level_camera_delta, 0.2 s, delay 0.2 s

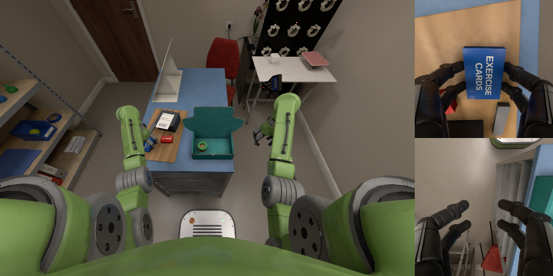R 288 605 370, 0 100 0, -100 0 0, 43, tips 18 -30 146, 18 30 146, -18 30 146, -18 -30 146. L -353 713 417, 0 100 0, -96 0 28, 55, tips 19 35 147, 18 -36 147, -18 -35 146, -18 36 147. Base. Head 0 57. Camera 1576, 0 84 54, 100 0 0

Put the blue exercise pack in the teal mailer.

R500500500500500500499t500501500i500500500m500500500r500500500 L500497500500500500483t500482495i500526493m500526493r500475493 B500500500
